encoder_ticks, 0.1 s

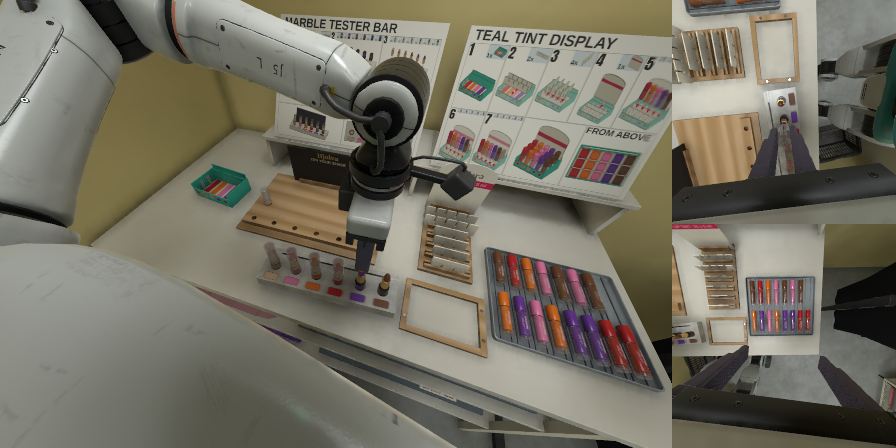R joints 124 58 -99 100 -68 107 -136, 420 -310 1131, 0 0 -100, 0 -100 0, 128. L joints 116 31 -107 119 -72 77 6, 357 97 988, 0 0 -100, -97 -23 0, 21. Torso joints 371. Base. Head 28 49. Camera 138 36 1336, 57 31 -76, 47 -88 0
3463,2707,926,3183,1272,3266,498,128,3364,2402,828,3404,1227,2923,2115,21,371,0,0,2048,2367,2610

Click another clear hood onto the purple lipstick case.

3463,2707,926,3183,1272,3266,498,128,3360,2397,826,3403,1223,2919,2119,10,371,0,0,2048,2367,2610
